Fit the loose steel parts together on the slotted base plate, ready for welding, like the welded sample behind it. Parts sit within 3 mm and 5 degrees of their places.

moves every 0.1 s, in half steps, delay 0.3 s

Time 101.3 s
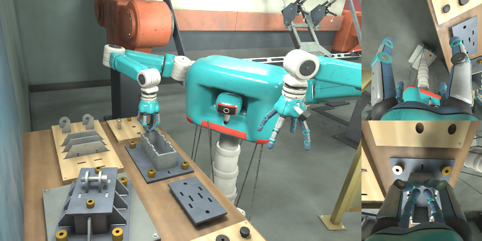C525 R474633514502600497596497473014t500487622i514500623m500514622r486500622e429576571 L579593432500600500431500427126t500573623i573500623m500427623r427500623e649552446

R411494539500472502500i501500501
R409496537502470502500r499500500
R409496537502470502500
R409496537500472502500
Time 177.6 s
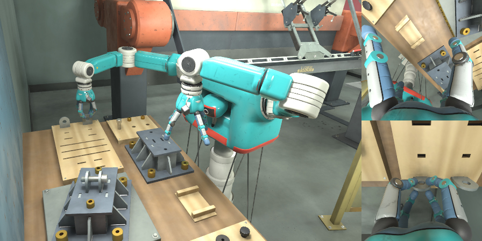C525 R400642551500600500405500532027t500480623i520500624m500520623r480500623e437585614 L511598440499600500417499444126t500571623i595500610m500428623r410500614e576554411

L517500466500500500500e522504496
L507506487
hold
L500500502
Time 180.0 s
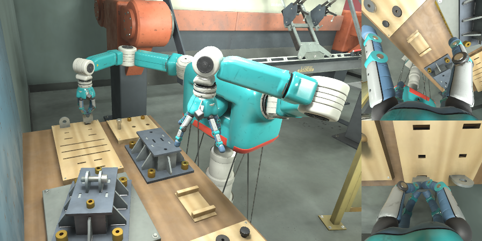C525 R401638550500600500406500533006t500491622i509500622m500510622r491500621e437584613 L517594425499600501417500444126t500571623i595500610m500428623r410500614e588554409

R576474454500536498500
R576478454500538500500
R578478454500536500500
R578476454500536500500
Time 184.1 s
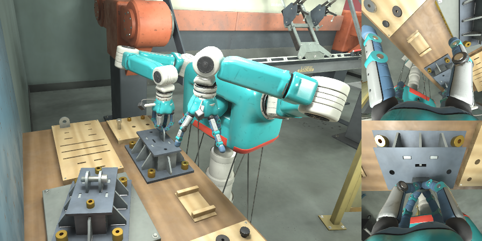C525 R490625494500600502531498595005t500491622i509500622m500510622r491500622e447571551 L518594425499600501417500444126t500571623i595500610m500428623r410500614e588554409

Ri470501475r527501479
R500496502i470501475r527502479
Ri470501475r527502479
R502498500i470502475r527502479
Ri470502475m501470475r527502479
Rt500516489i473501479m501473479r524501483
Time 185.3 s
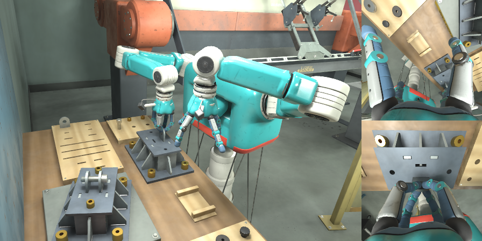C525 R490624494500600502531498595010t500489622i511500623m500512622r489500622e447571551 L518594425499600501417500444126t500571623i595500610m500428623r410500614e588554409

hold
Rr499500500
R500488502
R500474502
R487460507500508500500
R469454515500520500500t500499500i501500500
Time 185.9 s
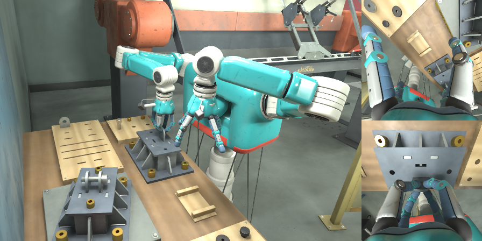C525 R490624494500600503531498595014t500487622i514500623m500515622r486500622e447571551 L518594425499600501417500444126t500571623i595500610m500428623r410500614e588554409

R442468526498530500500t500498500i502500500m500501500r499500500
R421486534500534500500t500497501r498500501
R409500539500536500500i502500501m500502501
R407508539500536500500r498500501
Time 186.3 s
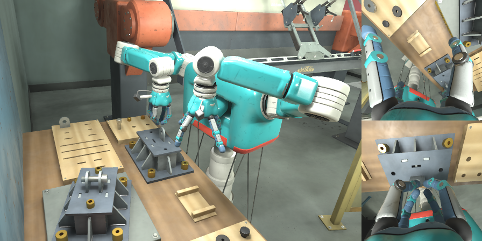C525 R487617496500600502538498593015t500487622i514500623m500515622r486500622e446568555 L518594425499600501417500444126t500571623i595500610m500428623r410500614e588554409

R409512539500536500500
R409510539500536502500
R409510539500536502500
R409510539500536502500
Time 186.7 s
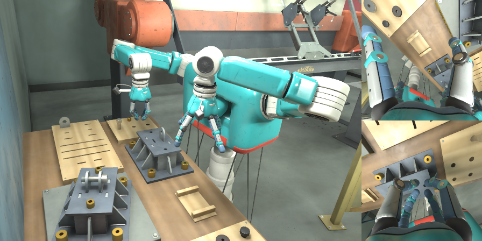C525 R468617503501600502561498579019t500484623i516500623m500516623r484500623e439568570 L517594425499600501417500444126t500571623i595500610m500428623r410500614e588554409

R409512537498536500500
R409512537498536500500
R409510539500536502500
R409510539500536502500
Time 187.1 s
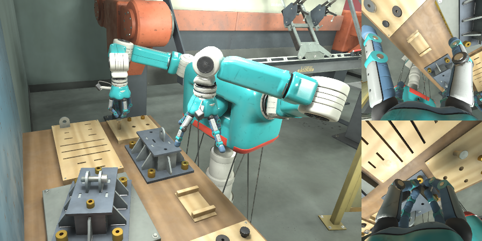C525 R444621513501600502583498556019t500484623i517500623m500516623r484500623e436571583 L518594425499600501417500444126t500571623i595500610m500428623r410500614e588554409

R409510537500536500500
R409510537500536500500
R409510539500536502500
R409510539498536502500
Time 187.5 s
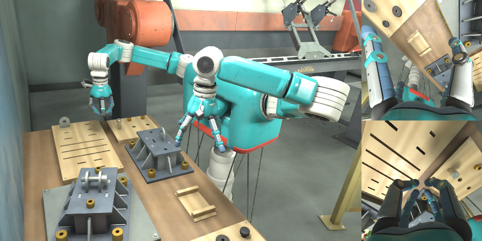C525 R426623520501600501594498534019t500484623i517500623m500516623r484500623e435573592 L518594425499600501417500444126t500571623i595500610m500428623r410500614e588554409

R409510539498536502500
R409510537500536502500
R409512537500536502500
R411514537500534502500
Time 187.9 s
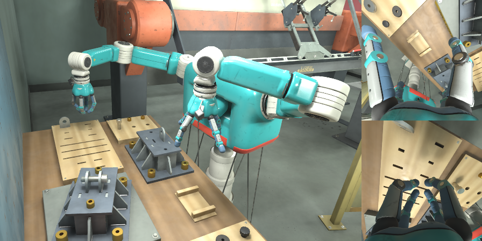C525 R403627529502600500600498503019t500484623i517500623m500516623r484500623e435575594 L518594425499600501417499444126t500571623i595500610m500428623r410500614e588554409

R427518531500528502500
R450522521500522502500
R473518511500512502500
R490512505500504502500
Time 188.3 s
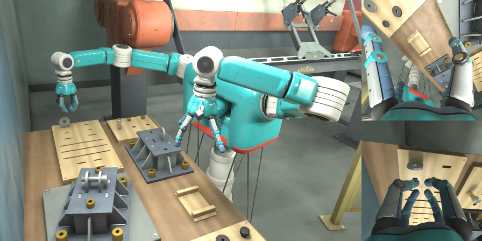C525 R385630536502600500598498479019t500484623i517500623m500516623r484500623e435578589 L518594425499600501417499444126t500571623i595500610m500428623r410500614e588554409

R500506502
R502502502
hold
hold
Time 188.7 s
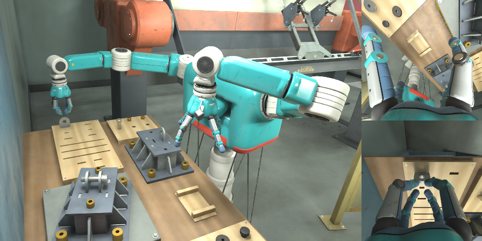C525 R378635539501600500595499469019t500484623i517500623m500516623r484500623e435581584 L518594425499600501417500444126t500571623i595500610m500428623r410500614e588554409

R502508502t500497500i502500500m500502500r498500500
R502518504498500500500t500496500i504500500m500504500r496500500
R502522504
R502522502
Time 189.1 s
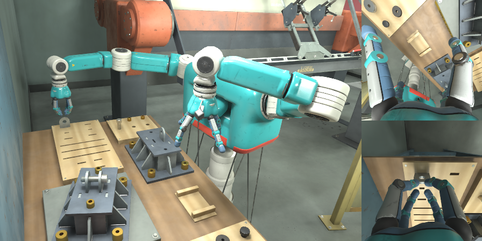C525 R378636539501600500595499469019t500484623i517500623m500517623r484500623e435582584 L518594425499600501417500444126t500571623i595500610m500428623r410500614e588554409

R502516500
R502510500
R502504500
hold
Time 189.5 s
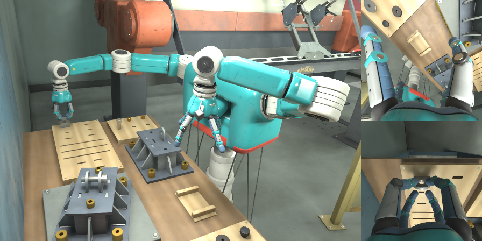C525 R378641540501600499595499469027t500480623i520500623m500520623r480500623e434584585 L518594425499600501417500444126t500571623i595500610m500428623r410500614e588554409

hold
Rt500504500i495500500m500495500r504500500
Rt500505500i494500500r505500500
Rt500505500i494500500m500494500r505500500
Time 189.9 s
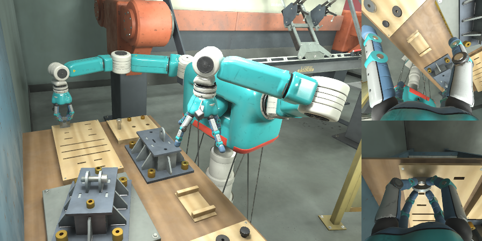C525 R378643540501600499595499469027t500480623i520500623m500520623r480500623e434585585 L517594425499600501417500444126t500571623i595500610m500428623r410500614e588554409

Rt500505500i494500500m500494500r506500500
Rt500505500i494500500m500494500r506500500
Rt500505500i494500500m500494500r506500500
Rt500505500i493500499r506500499
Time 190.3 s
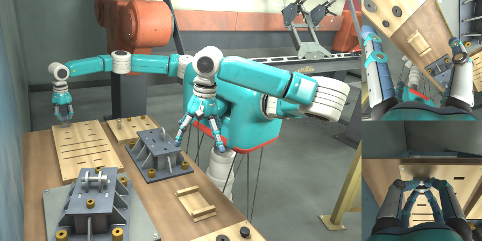C525 R378643540501600499595499469017t500485623i515500624m500515624r484500623e434585585 L517594425499600501417500444126t500571623i595500610m500428623r410500614e588554409

Rt500505497i491500495m500491495r508500495
Rt500513491i479500485m500478485r521500486
Rt500521484i469500474m500469474r530500475
R502494502t500522484i468500473m500468474r531500475
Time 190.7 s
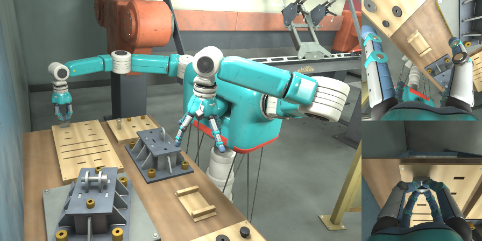C525 R378643540501600499595499469010t500489624i511500625m500512625r488500624e434585585 L518594425499600501417500444126t500571623i595500610m500428623r410500614e588554409

R502484502i469500474
R504472500
R521464490500490500500t500520486r529500477
R544462482500478500500
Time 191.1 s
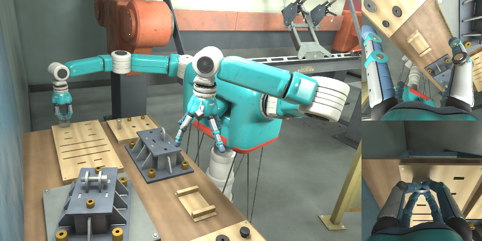C525 R378642540501600500595499469005t500491622i509500623m500510623r491500622e434585585 L517594425499600501417500444126t500571623i595500610m500428623r410500614e588554409

R566464473500470500500
R581472466500466500500
R587478461500464498500
R586480459500464498500
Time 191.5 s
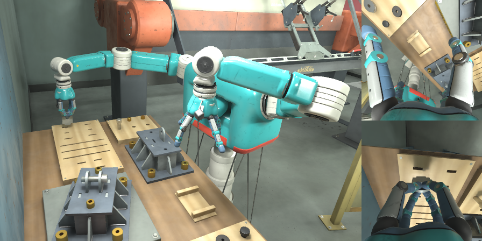C525 R384635537501600500598499480005t500491622i509500623m500510623r491500622e434581589 L517594425499600501417500444126t500571623i595500610m500428623r410500614e588554409

R586480459500464500500e502484502
R587480461500464500500e501482494
R587478461500464498500
R589478461500462498500
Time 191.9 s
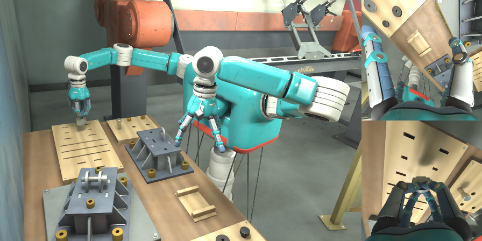C525 R401631529501600500600499504005t500491622i509500623m500510623r491500622e435578594 L517594425499600501417500444126t500571623i595500610m500428623r410500614e588554409

R586480459500462500500
R586480459500464500500
R589480461500464498500
R587480461500464498500
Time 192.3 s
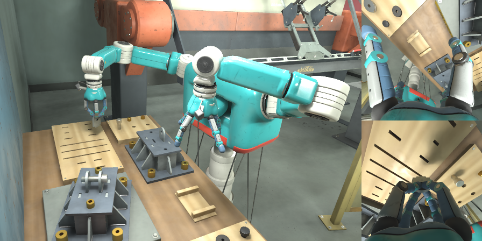C525 R422627519501600500594499535005t500491622i509500623m500510623r491500622e435575591 L517594425499600501417500444126t500571623i595500610m500428623r410500614e588554409

R585480461500464500500
R586480459498464500500
R586480459498464500500
R587480461500464500500
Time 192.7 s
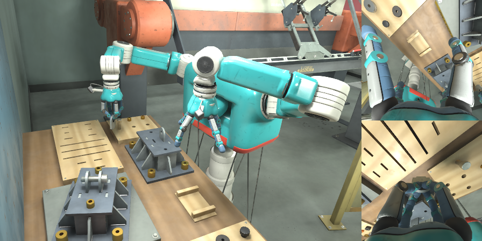C525 R441623510501600500580499560005t500491622i509500623m500510623r491500622e436573584 L517594425499600501417500444126t500571623i595500610m500428623r410500614e588554409

R587480461500464500500
R587480461500464500500
R587482461500464500500e528484435
R583486462500466498500
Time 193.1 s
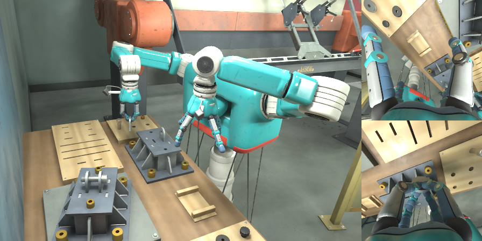C525 R458620502501600500563500578005t500491622i509500623m500510623r491500622e438571572 L517594425499600501417500444126t500571623i595500610m500428623r410500614e588554409

R567496469500472498500
R548506479498480500500
R525512489498490500500
R508510497
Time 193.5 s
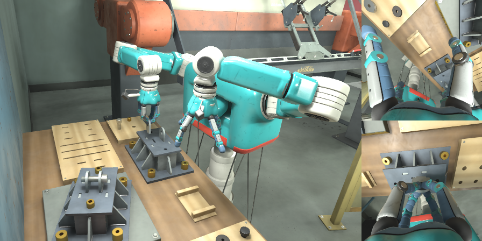C525 R477616494501600500540499592005t500491622i509500623m500510623r491500622e444568558 L518594425499600501417500444126t500571623i595500610m500428623r410500614e588554409

R502506500
hold
R502498502m500469474r528500478
hold
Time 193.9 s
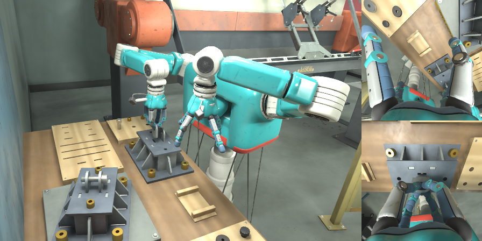C525 R483619490501600500531500595005t500491622i509500623m500510623r491500622e446570553 L517594425499600501417500444126t500571623i595500610m500428623r410500614e588554409

hold
R500498502500500502500
R500502502504500502500
R500506502506500503500
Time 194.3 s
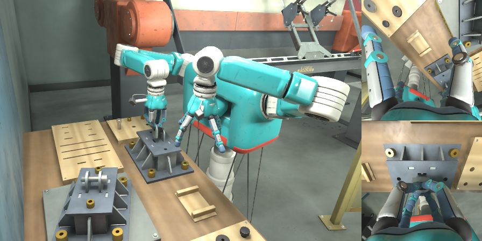C525 R483619490502600499531500595005t500491622i509500623m500510623r491500622e446570553 L517594425499600501417500444126t500571623i595500610m500428623r410500614e588554409

R500508500
R500506500
R500508502
R500508502
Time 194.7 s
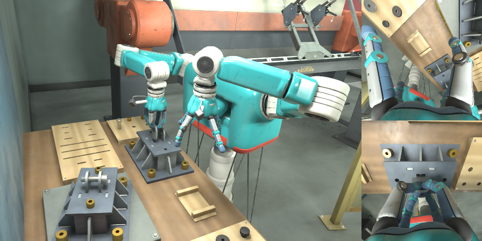C525 R483621491500600502531498595005t500491622i509500623m500510623r491500622e447570552 L518594425499600501417500444126t500571623i595500610m500428623r410500614e588554409

R500508502
R502508502
R502508502i468501473m501468473r528501479
R502506502
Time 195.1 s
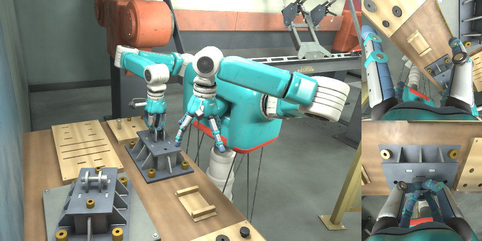C525 R483623491500600502531498595005t500491622i509500623m500510623r491500622e446571552 L518594425499600501417500444126t500571623i595500610m500428623r410500614e588554409

R502504502
R500502502
hold
hold
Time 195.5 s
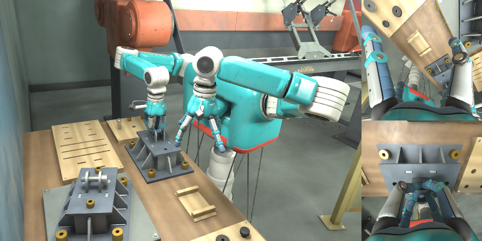C525 R483625491500600502531498595005t500491622i509500623m500510623r491500622e446572552 L518594425499600501417500444126t500571623i595500610m500428623r410500614e588554409

R500496502
hold
R502498500
hold
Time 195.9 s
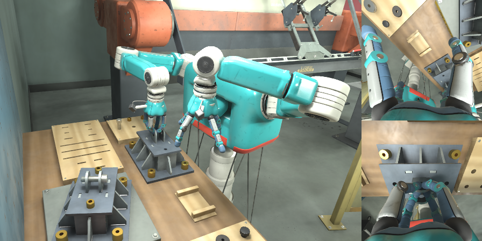C525 R483625491500600502531498595005t500491622i509500623m500510623r491500622e446573552 L518594425499600501417500444126t500571623i595500610m500428623r410500614e588554409

Rt500512493i479501486m501479486r518501489
Rt500502499i496500498m500496498r504500498
Rt500499500i501500500m500501500r499500500
Rt500498500i502500500m500502500r498500500
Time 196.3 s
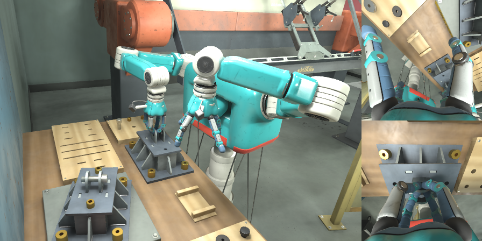C525 R483625490500600502531498595005t500491622i509500623m500510623r491500622e446573552 L518594425499600501417500444126t500571623i595500610m500428623r410500614e588554409

Rt500497499i503500499m500503499r497500499
Rt500497499i503500499m500503499
Ri503500500m500503500r497500500
Rr498500500
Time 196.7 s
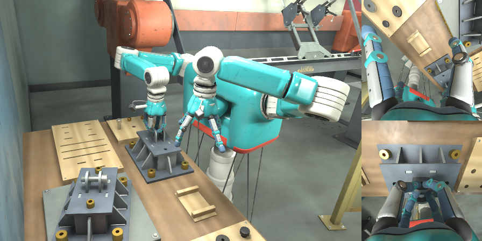C525 R483625490500600502531498595010t500489622i511500623m500512623r488500623e446572552 L518594425499600501417500444126t500571623i595500610m500428623r410500614e588554409

R500492502i502500500m500502500
R500480502t500499501i502500500m500502500r499500500
R497468506t500498501r499500501
R486458521t500498501r498500501
R470462539
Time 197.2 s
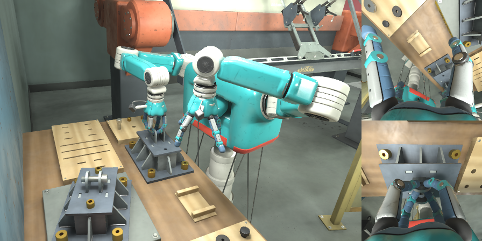C525 R483625490500600502531498595016t500486621i515500623m500515623r485500622e446572552 L518594425499600501417500444126t500571623i595500610m500428623r410500614e588554409

R452480561t500499501
R441500574
R437510577500500498500
R437514577
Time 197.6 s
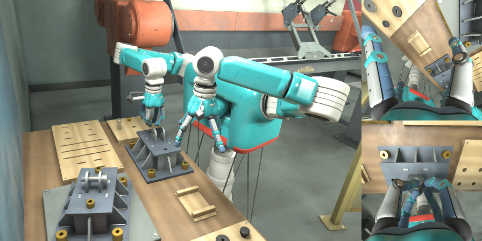C525 R479618495500600502531498595019t500484622i516500623m500517623r484500623e444569557 L518594425499600501417500444126t500571623i595500610m500428623r410500614e588554409

R437516577
R437516577
R437516577500500500500
R437516577498500500500
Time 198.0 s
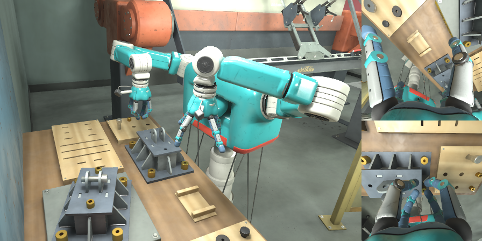C525 R465619511500600502531498595020t500483623i516500623m500517623r483500623e437571577 L517594425499600501417500444126t500571623i595500610m500428623r410500614e588554409

R437516577
R437516575
R437516575
R437520575500500500500
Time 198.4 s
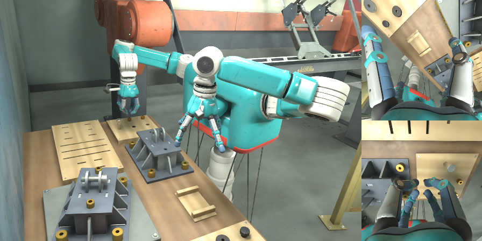C525 R452623526500600501531499595020t500483623i516500623m500517623r483500623e436574599 L517594425499600501417500444126t500571623i595500610m500428623r410500614e588554409

R441528572
R450536563
R466542542
R482540522e505506514
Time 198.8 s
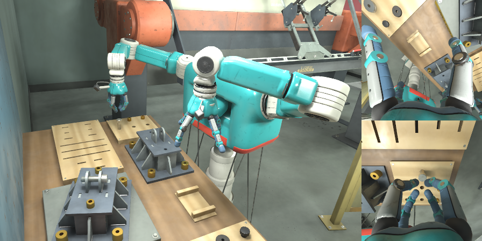C525 R438627542500600501531499595020t500483623i516500623m500517623r483500623e439575617 L518594425499600501417500444126t500571623i595500610m500428623r410500614e588554409

R495524509498500500500
R500508502
hold
hold
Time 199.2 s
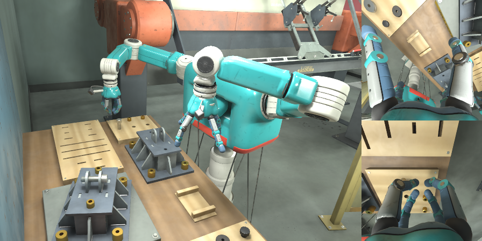C525 R428638554500600501531499595020t500483623i516500623m500517623r483500623e442577625 L517594425499600501417500444126t500571623i595500610m500428623r410500614e588554409

hold
B497500500
B486500500
B471500500
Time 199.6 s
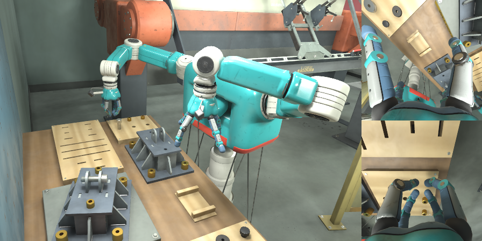C525 R427639554500600500531500595020t500483623i516500623m500517623r483500623e442577626 L518594425499600501417500444126t500571623i595500610m500428623r410500614e588554409

B461500500
B458500501
B464500501
B477500501
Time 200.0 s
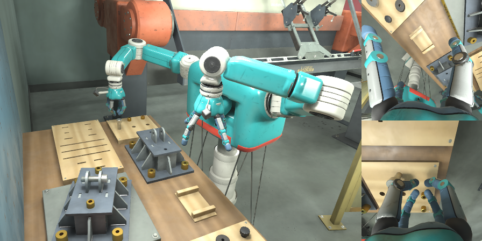C525 R435639560500600500531500595020t500483623i516500623m500517623r483500623e448577630 L525594430499600501417500444126t500571623i595500610m500428623r410500614e593554413

hold
hold
hold
hold
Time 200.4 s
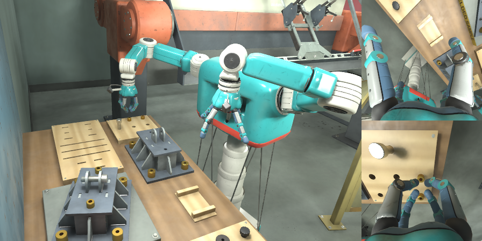C525 R445639567500600500531500595020t500483623i516500623m500517623r483500623e460577638 L536594438499600501417499444126t500571623i595500610m500428623r410500614e605554421

hold
hold
hold
hold
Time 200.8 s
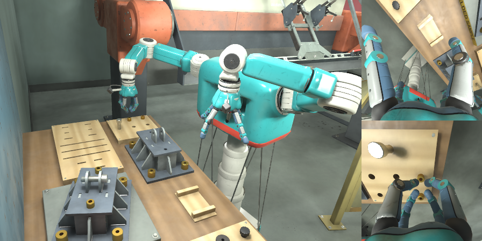C525 R445639567500600500531500595020t500483623i516500623m500517623r483500623e460577638 L535594438499600501417499444126t500571623i595500610m500428623r410500614e606554422

hold
R504510502
R504520502
R504520502
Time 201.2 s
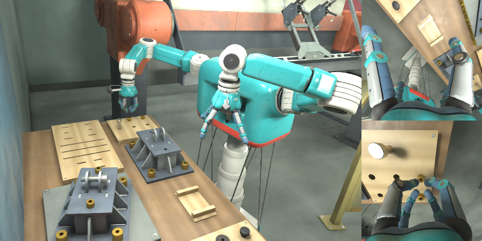C525 R445639567500600500531500595020t500483623i516500623m500517623r483500623e460577638 L535594438499600501417500444126t500571623i595500610m500428623r410500614e606554422

R502512502
R502506502
hold
hold
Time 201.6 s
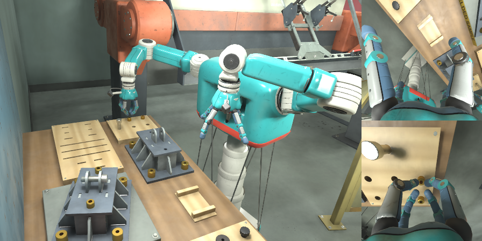C525 R446643567500600500531500595020t500483623i516500623m500517623r483500623e460578638 L535594438499600501417500444126t500571623i595500610m500428623r410500614e606554422

hold
hold
hold
R502498502
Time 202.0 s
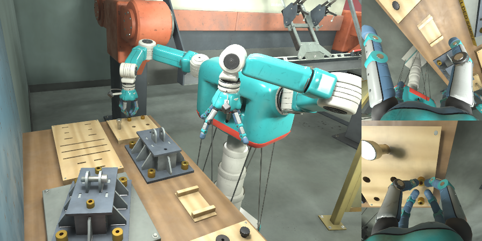C525 R446644567500600500531500595020t500483623i516500623m500517623r483500623e460579638 L535594438499600501417500444126t500571623i595500610m500428623r410500614e606554422

hold
R500498502
R500498502
hold
